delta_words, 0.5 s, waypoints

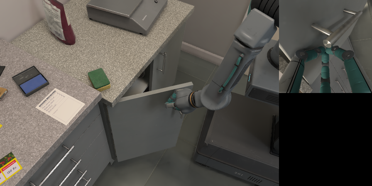R 127 797 545, -45 78 43, -15 41 -90, 3, tips 0 -9 147, 8 4 147, -8 4 147. Camera 1467, 0 80 60, 100 0 0

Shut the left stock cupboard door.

R left 48 down 11 away 103 tipaway 8 ccw 3 tipleft 5 open 1t500499500i500500500m499500500
